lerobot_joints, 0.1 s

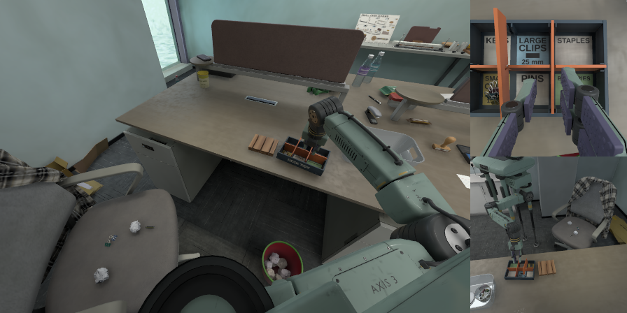R joints 102 93 -84 96 74 -79 -130, 604 -510 853, 25 -35 -90, -81 -59 0, 26. Torso joints 602. Base. Camera 231 -29 1333, 65 -25 -72, -36 -93 0
{"j1.pos": 101.6, "j2.pos": 92.5, "j3.pos": -84.3, "j4.pos": 96.4, "j5.pos": 74.0, "j6.pos": -78.8, "j7.pos": -130.1, "grip.pos": 21, "t1.pos": 602.0, "forward.pos": 0.0, "left.pos": 0.0, "turn_left.pos": 0.0}

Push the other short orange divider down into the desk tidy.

{"j1.pos": 101.3, "j2.pos": 93.6, "j3.pos": -84.0, "j4.pos": 101.9, "j5.pos": 69.1, "j6.pos": -77.2, "j7.pos": -123.4, "grip.pos": 22, "t1.pos": 604.0, "forward.pos": 0.1, "left.pos": 0.0, "turn_left.pos": 0.0}
